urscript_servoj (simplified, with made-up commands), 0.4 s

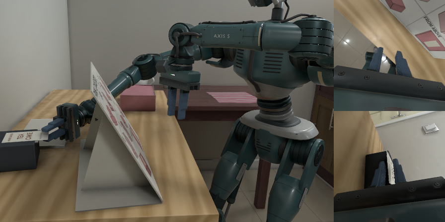R joints 70 35 -96 47 -126 -25 122, 753 -251 78, 89 46 -6, 5 4 100, 19. L joints 102 12 -96 81 99 -87 68, 491 0 156, 6 -1 -100, -1 -100 0, 30. Torso joints 385. Base. Camera 1072 600 405, -65 -71 -28, -75 66 3
right: servoj([1.2158, 0.6070, -1.6821, 0.8191, -2.1976, -0.4365, 2.1234])
right: rq_move(212)
left: servoj([1.7738, 0.2065, -1.6808, 1.4176, 1.7275, -1.5098, 1.1898])
left: rq_move(185)
set_torso([0.385])
set_base([0.000, 0.000, 0.0000])

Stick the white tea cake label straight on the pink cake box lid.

right: servoj([1.2159, 0.6059, -1.6831, 0.8171, -2.1981, -0.4372, 2.1247])
right: rq_move(255)
set_base([0.000, 0.000, 0.0002])
